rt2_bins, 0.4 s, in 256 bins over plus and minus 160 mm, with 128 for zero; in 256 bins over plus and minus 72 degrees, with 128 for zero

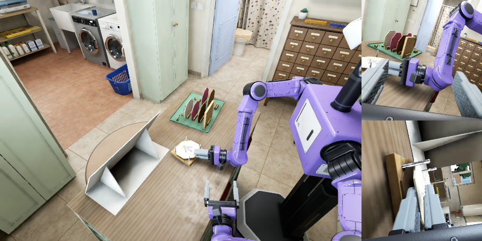R 588 54 44, 99 -7 -14, 14 -8 99, 13. L 468 285 163, 8 -100 6, -99 -7 13, 94. Base. Camera 542 709 868, 14 -73 -67, -98 -19 -1

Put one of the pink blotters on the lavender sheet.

0 118 134 129 128 128 128 221 128 128 128 128 128 128 0 128 128 128
